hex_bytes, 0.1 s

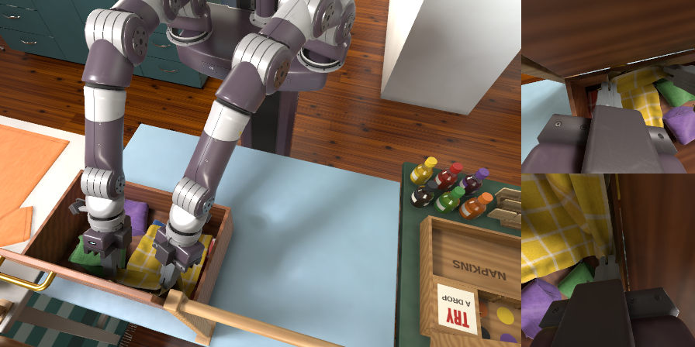R -328 724 211, -12 85 -52, -24 -53 -81, 3. L -192 707 182, -33 80 -49, -79 6 61, 2. Base. Camera 1657, 1 84 55, 100 -1 0

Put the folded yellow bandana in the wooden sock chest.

7FF7B183F82C7FA7FCF3779F82081C7F37AE7F1FC8800800800
